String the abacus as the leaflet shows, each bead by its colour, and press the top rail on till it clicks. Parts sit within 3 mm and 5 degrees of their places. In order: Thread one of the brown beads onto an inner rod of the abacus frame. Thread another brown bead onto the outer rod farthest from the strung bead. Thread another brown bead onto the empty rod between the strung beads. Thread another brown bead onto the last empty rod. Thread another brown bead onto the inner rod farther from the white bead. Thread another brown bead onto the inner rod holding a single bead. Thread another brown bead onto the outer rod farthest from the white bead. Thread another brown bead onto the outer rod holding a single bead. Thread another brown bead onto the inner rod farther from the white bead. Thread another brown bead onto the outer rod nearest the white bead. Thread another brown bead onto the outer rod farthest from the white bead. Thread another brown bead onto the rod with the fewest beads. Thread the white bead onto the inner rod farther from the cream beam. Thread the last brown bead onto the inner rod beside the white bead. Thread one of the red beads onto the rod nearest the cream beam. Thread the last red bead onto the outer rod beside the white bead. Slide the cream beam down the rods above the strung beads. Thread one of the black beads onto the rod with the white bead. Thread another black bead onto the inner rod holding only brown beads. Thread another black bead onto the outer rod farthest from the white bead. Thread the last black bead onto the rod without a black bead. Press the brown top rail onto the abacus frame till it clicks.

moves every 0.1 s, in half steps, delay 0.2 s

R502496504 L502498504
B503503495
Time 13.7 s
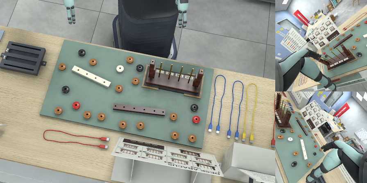C566 R446850502500600500514500401081t513490603i518589604m503590605e407853570 L558847499500600500486500599080t513510603i518411604m503410605e623821548

B511511484
L506498499 B520522469
B529531456
B536537447
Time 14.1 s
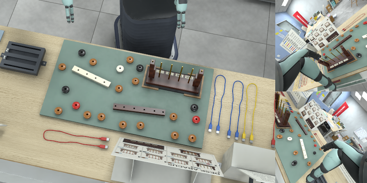C566 R445850504501600500510500401081t513490603i518589604m503590605e409853570 L557847496501600500490500599080t513510603i518411604m503410605e624821544

B540540442
B540540442
B536536447
B529530456
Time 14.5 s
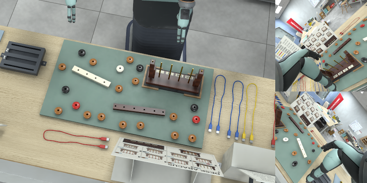C566 R448850504500600500494500400081t513490603i518589604m503590605e421853576 L557847478500600500506500600080t513510603i518411604m503410605e630822517

B520521469
B510511485
hold
hold
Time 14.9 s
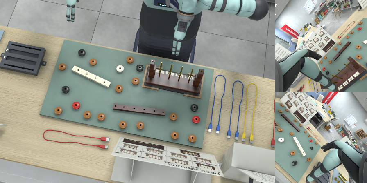C566 R448850505500600500482500402081t513490603i518589604m503590605e432853581 L554847466500600500518500598080t513510603i518411604m503410605e630821494

R498498503
hold
hold
hold
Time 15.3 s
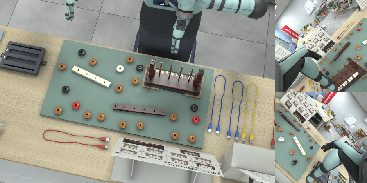C566 R447850506500600500482500402081t513490603i518589604m503590605e432853581 L553847467500600500518500598080t513510603i518411604m503410605e630821493

hold
hold
hold
R497518490500498500500t500501500i500499500m500499500 L487512498t500499500i500501500m500501500
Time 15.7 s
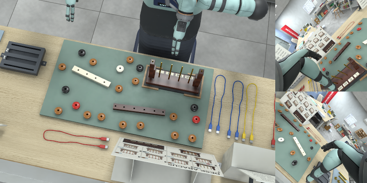C566 R448850505500600500482500402081t513490603i518589604m503590605e432853581 L553847466500600500518500598080t513510603i518411604m503410605e631821493

R491542479t500506501i500494501m500493500 L471530492t500494501i500506501m500507500
R481566467500496500500t500511501i500489501m500488500 L452546485500492500500t500489501i500511501m500512500
R474582460500494500500t500515501i500486501m500488500 L437560485500486500500t500485501i500514501m500512500
R471590458499494502500t500513500i500488500m500488500 L433568487499484502500t500487500i500512500m500512500
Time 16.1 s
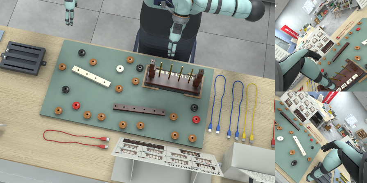C566 R446857502500600501483501401079t513493604i518585605m503585605e432854583 L548852465500600500517500599079t513507604i518415605m503415605e628822491

R474590457497494500500t500505500i500497500m500498500 L436572487499480502500t500495500i500503500m500502500
R477588457497494500500t501521498i500487499m500492499 L446578486499480502500t501479498i500513499m500508499
R477588457499494502500t500502500i500498500m500496500 L454584489499480502500t500498500i500502500m500504500
R477590457499494502500t501515498i500490499m500493499 L460588491499480502500t501485498i500510499m500507499
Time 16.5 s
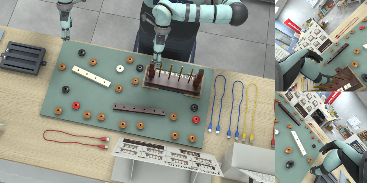C566 R440877492500600501488501401054t513507605i518573606m503574605e433855585 L533868462501600501503499600054t513493605i518427606m503426605e612825488

R475590456497494500500t500493500i500504500m500500501 L463588491499480502500t499507500i500496500m500500501e437542485
R473590454497494500500m500501500 L466590493499480502500m500499500e437548485
R474588457 L467590494499480502500e439548489
R480572466499496502500 L467590494499482502500e434554493
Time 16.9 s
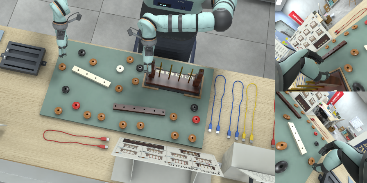C566 R433898482500600501493501400040t513515604i518567605m503569605e431855580 L524888459500600501488499599040t513485604i518433605m504431605e598832485

R486554475499496502500 L467588494499482502500t500502500
R493528485 L475572494499484502500
L482550497499488502500
L494524501
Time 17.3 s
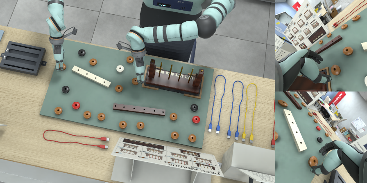C566 R429913475500600501496501400048t513509604i518570605m503570605e430857571 L516908457500600501474499596048t512491604i518430605m504430605e584843484

L500504503
R503496502
hold
hold
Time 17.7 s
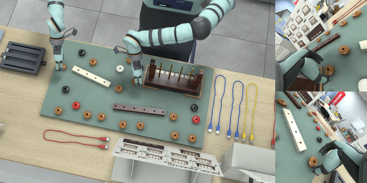C566 R429913474500600500495500400048t513509604i518570605m503570605e430857570 L514913457500600500470500595049t512491604i518430605m504430605e579847484

hold
R503494502 L503494502
R505492503 L506492502
hold
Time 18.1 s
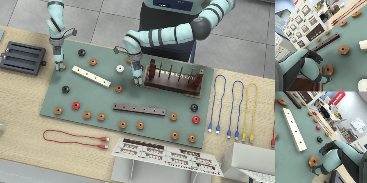C566 R429913474500600500495500400048t513509604i518570605m503570605e430857570 L514913457500600500470500595049t512491604i518430605m504430605e579847484

L503496502
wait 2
L502516501t500495500i500504500m500504500
L500534503i500505500m500505500
L502534504t500495500i500505500
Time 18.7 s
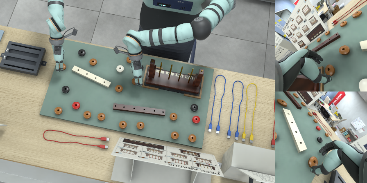C566 R429913474500600500495500400048t513509604i518570605m503570605e430857571 L515913457500600500470500595049t512491604i518430605m504430605e580847484

L503520502t500496500i500505500m500505500
L503508502t500496500i500505500m500505500
Lt500496500i500505500
Lt500496500i500505500m500504500
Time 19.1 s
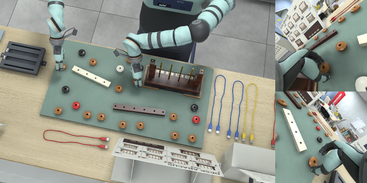C566 R429913474500600500495500400048t513509604i518570605m503570605e430857571 L514920457500600500470500595038t513486604i518435605m504435605e579850483

L502496501t500496500i500505500m500504500
L502494501t500501500i500501500m500504500
L502488501m500505500
L503470502t500498500i500502500m500499500
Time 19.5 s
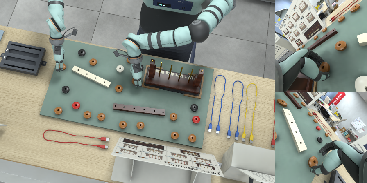C566 R429913474500600500495500400048t513509604i518570605m503570605e430857571 L514920457500600500470500595029t512483605i518441606m504441605e578851483

L503450502t501490499i500506499m500500499
L503420502498508499500t501485497i500510498m500502499
L503398502498516499500t501485497i499511497
L509388501500520500500t501489498i499510498
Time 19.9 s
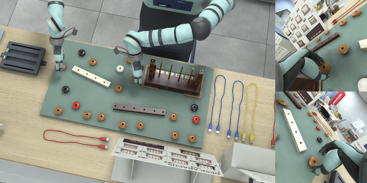C566 R429913474500600500495500400048t513509604i518570605m503570605e430857571 L514912457500600500471500596027t513482605i518441606m504442605e579847484

L516390502500520500500
L533396501500520500500t502488497i500511497
L553406501501520498500t502486497m500503499
L577424503500520500500t502484496i499512496e588476486
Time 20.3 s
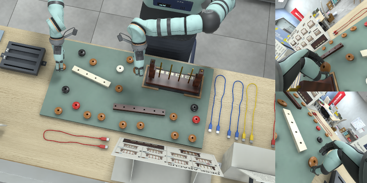C566 R429913474500600500495500400048t513509604i518570605m503570605e430857571 L517889457500600500486500599026t512481605i518442606m503443605e587836486

L594446502500520500500
L606468502501520498500
L611486502503520500500
L611496502503520500500
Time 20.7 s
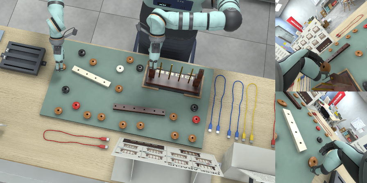C566 R429913474500600500495500400048t513509604i518570605m503570605e430856571 L534874457500600499502501600026t512481604i517442605m503444604e607830484

L609500501501518498500
L594500502501514498500
L569502502501512498500
L538506502
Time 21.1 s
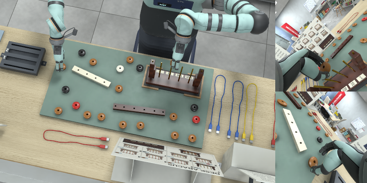C566 R429913474500600500495500400048t513509604i518570605m503570605e430857571 L557873457499600499516501599026t512481604i517442605m503444604e634833484

L513508502
hold
L502500501
hold
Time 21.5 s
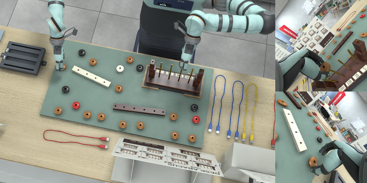C566 R429913474500600500495500400048t513509604i518570605m503570605e430857571 L564875457500600500520501598026t512481604i517442605m503444604e644836486

hold
hold
R502516501t500504500i500497500m500497500 L504500498
R502534501t500506500i500495500m500495500 L505502496
R502532501i500495500 L505504496
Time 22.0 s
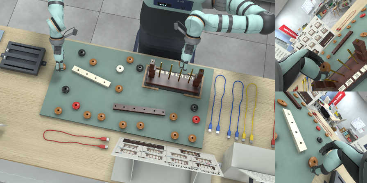C566 R429913474500600500495500400048t513509604i518570605m503570605e430857571 L564875457500600500520500598026t512481604i517442605m503444604e644836486

R503520502t500504500i500495500m500495500 L506508499
R503508502t500504500i500495500m500495500 L503514502
Ri500495500m500495500 L503522502
Rt500503500i500495500m500495500 L503536502
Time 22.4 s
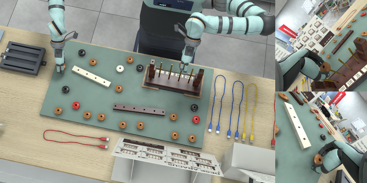C566 R429920474500600500496500400037t513515604i518564605m504564605e429857569 L565877456500600500520500598026t512481604i517442605m503444604e645837485

Rt500503500i500495500m500495500 L503550502
Rt499499500i500495500m500498500 L502560501
Rt500503500i500498500 L502562501
Rt500510498i500495498m500498499 L503550502
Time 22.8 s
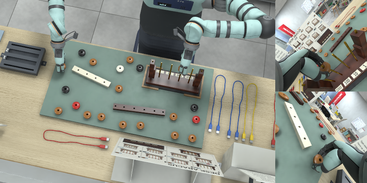C566 R429920474500600500495500400030t513517605i518559606m503559605e429857569 L565887456500600500520500598026t512481604i517442605m503444604e645841483

Rt501516496i500492497m500496498 L503534502
Rt501515496i500492497m500495498 L503516502
Rt500512497i499493498m500493498
Rt500508498i499495499 L502498501
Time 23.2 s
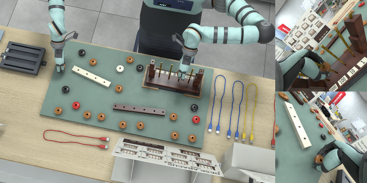C566 R429920474500600500495500400025t513520604i518555604m503560605e429857569 L565897456500600500520500598026t513481604i517442605m503444604e645846480

Rt500508499
R502492501m501494499 Lt500488497i500509498
R504474501m501495499 L503498502t500496500i500503500m500501500
R514452500 Lt500501500i500499500m500499500
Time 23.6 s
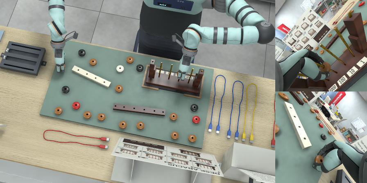C566 R429920474500600500495500400025t513519604i518554604m503559605e429857569 L565898456500600500520500598026t513481604i517442605m503444604e645846480

R543440498 L503498502t500501500i500499500m500498500
R572438495 Lt500501500i500498500m500498500
R589446492t500511497 L502496501t500502500i500498500m500497500
R596454489t500513497i500495499m500494498 L502490501t500505500i500494500m500494500
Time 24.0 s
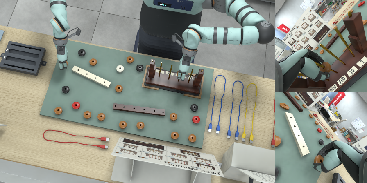C566 R435911474500600500495500400025t513519604i518554604m503559605e430856570 L565898457500600500520500598029t512483605i518440606m503442605e645846480

R597456490t500514497i500494499m500493498 L502472501t501509500i500491500m500489501
R599456492t501515496i500493498 L502452501t501507500
R599456492e506488446 L502426504m500494500
R599458492e511482439 L503410500500502500500
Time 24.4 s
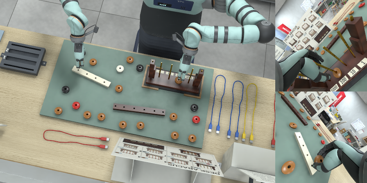C566 R456901471499600500495500400024t513520604i518554605m503559605e430855565 L565894456500600500520500598043t513489605i518433606m503434605e645845481

R599458492e516476436 L507416476500504500500
R599458492500502497500 L513438450500506500500
R600458490 L516484428500506500500
R599458489500500500500 L518526415500506500500
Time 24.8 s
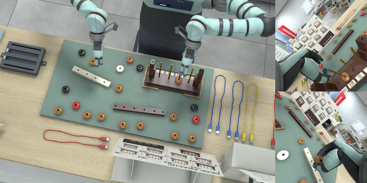C566 R477892469500600500495500400024t513520604i518554605m503559605e432851553 L565877453500600500522500598049t513492605i518430606m503430605e645839484

R597458490 L519548413499506502500
R598458493 L519554418497506500500
R598458493 L519556421497506500500
R599460492 L518558422497506500500
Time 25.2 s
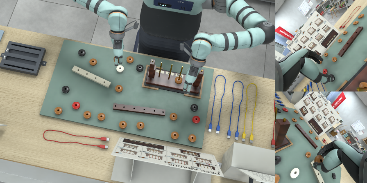C566 R499883466500600500494500400024t513520604i518554605m503559605e439845537 L569883434500600501527499596049t513492605i518430606m503430605e646847481

R601466493 L517558421497506500500
R601472493 L516558418497506500500
R602478491498502499500 L516558418497506500500
R599486492 L517558421497506500500
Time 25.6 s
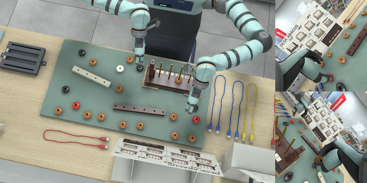C566 R521876464499600500494500400024t513520604i518554605m503559605e453836524 L573895416500600501531499595049t513492605i518430606m503430605e645857476

R582494494 L517558421497506500500
R561498497t500514496m501492497 L515556423497506500500
R530502499 L511546436497506500500
R506506502 L505534455497504500500
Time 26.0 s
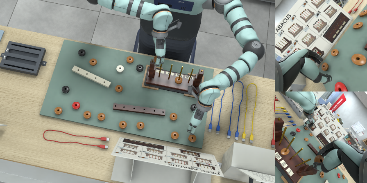C566 R541874462499600500493500400024t513520604i518554605m503559605e471829514 L576908397500600501536499593049t513492605i518430606m503430605e639868472

R498504503t500512497i499496499m501493497 L501518478
Rt500509498i499497500m500494498
hold
hold
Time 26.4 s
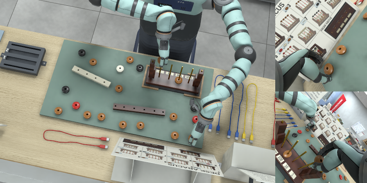C566 R543875461500600500493500400024t513520604i518554605m504559605e474829512 L578915388500600501538499592049t513492605i518430606m503430605e632874469

Ri500496499
hold
R496498502
L497496505
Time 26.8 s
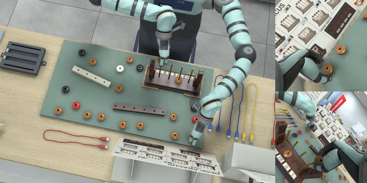C566 R543875461500600500493500400024t513520604i518555605m503559605e474829512 L578915389500600500538500592049t513492605i518430606m503430605e632874469

hold
R498496503
hold
hold
R503504502
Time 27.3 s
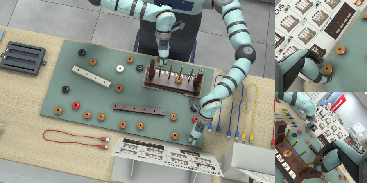C566 R543875461500600500493500400024t513520604i518554605m503559605e474829512 L577915389500600500538500592049t513492605i518430606m503430605e632874469

R505512503
R505518503
R502524504
R500536503
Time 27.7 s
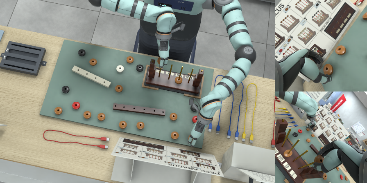C566 R543878461500600500493500400024t513520604i518554605m503559605e474830512 L577915389500600500538500592049t513492605i518430606m503430605e632874469

R499550502
R499560502
R499562502
R498548503
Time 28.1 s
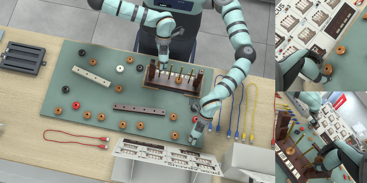C566 R544887461500600500493500400024t513520604i518554605m503559605e474833509 L577915389500600500538500592049t513492605i518430606m503430605e632874469

R499532504
R499516504
hold
hold
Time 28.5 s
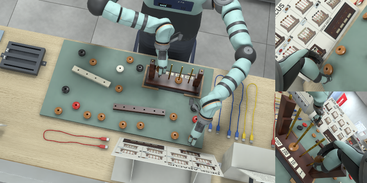C566 R543898461500600500493500400024t513520604i518554605m503559605e474838506 L577915389500600500538500592049t513492605i518430606m503430605e632874469

hold
R499498502t499505499i500498499m501497499
Rt500501500i500499500m500499500
R500498503t500499500i500501500m500501500
Rt500499500i500502500m500502500
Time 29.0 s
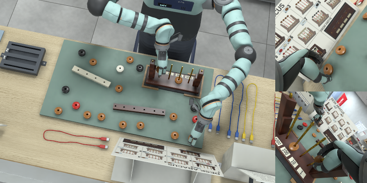C566 R543898461500600500493500400025t513519604i518555605m503559605e474838505 L577915389500600500538500592049t513492605i518430606m503430605e632874469

R499494502t500498500i500503500m500502500
R499488502t500497500i500503500m500503500
R499472504t500492500i500511500m500508500
R499452504t500492500i500512500m500508500
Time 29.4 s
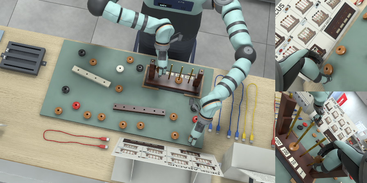C566 R543898461500600500493500400029t513517604i518557605m503562605e474838505 L577915389500600500538500592049t513492605i518430606m503430605e632874469

R499424502
R497406498
R483416478500502500500
R467442457500504500500t500499500
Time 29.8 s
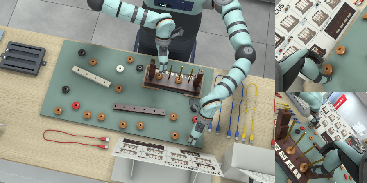C566 R543885461500600500493500400047t513510604i518569605m503569605e474834509 L577915389500600500538500592049t513492605i518430606m503430605e632874469

R453488438500506500500
R446528428500506500500
R446546428500506500500 L499498502
R446554430
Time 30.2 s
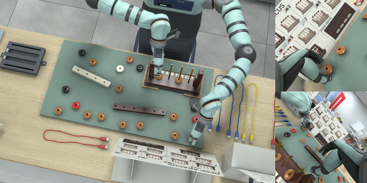C566 R536877450500600500490500400048t513509604i518569605m503570605e472833510 L577915389500600500538500592049t513492605i518430606m503430605e632874469

R448556431497504500500
R450556433497506500500
R450556433497506500500
R448558431497506500500
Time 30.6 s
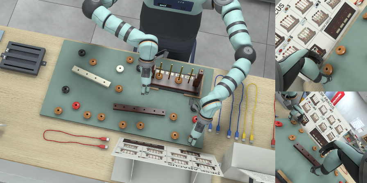C566 R524889434500600501487501401049t513508604i518569605m503570605e468843505 L577915389500600500538500592049t513492605i518430606m503430605e632874469

R450558433497506500500
R450558433497506500500
R451558431497504500500
R451554434497504500500
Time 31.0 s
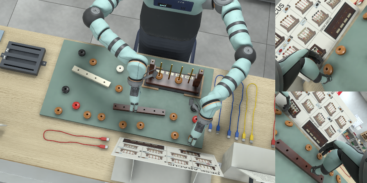C566 R513902419500600501482501402049t513508604i518569605m503570605e468854501 L577915389500600500538500592049t513492605i518430606m503430605e632874469

R459546447497504500500
R470534462497504500500
R485516480
hold
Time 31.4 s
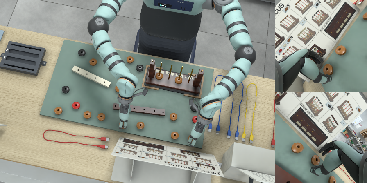C566 R503913405500600501479501402049t513508604i518569605m503570605e473865496 L577915389500600500538500592049t513492605i518430606m503430605e632874469

hold
hold
hold
hold
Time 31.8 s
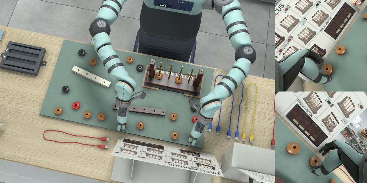C566 R501915403500600500478500402049t513508604i518569605m503570605e475868494 L577915389500600500538500592049t513492605i518430606m503430605e632874469

hold
R502496504
Re510498497
hold
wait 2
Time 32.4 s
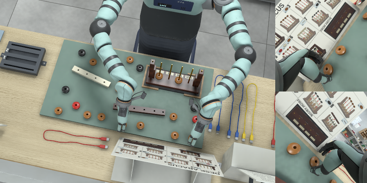C566 R502915403500600500478500402049t513508604i518569605m503570605e475867494 L577915389500600500538500592049t513492605i518430606m503430605e632874469

R498512506t500506500i499495500m500495500
R500526507
R499524504i500495500m500495500
R499514504t500504500i500495500m500495500
